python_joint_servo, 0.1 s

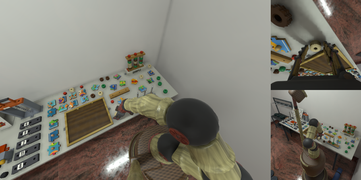R joints -35 -33 76 103 47 19 -76, 339 300 31, 14 39 -91, -93 36 1, 60. Torso joints 91. Base. Head -9 56. Camera 43 182 831, 55 -9 -83, -16 -99 0
arm.servo_j([-0.619, -0.570, 1.330, 1.791, 0.820, 0.326, -1.331])
arm.gripper.move(0.060)
torso.move(0.091)
base.move(0.000, 0.000, 0.000)
head.move(-0.159, 0.977)

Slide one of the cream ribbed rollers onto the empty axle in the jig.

arm.servo_j([-0.618, -0.573, 1.336, 1.789, 0.824, 0.325, -1.335])
arm.gripper.move(0.034)
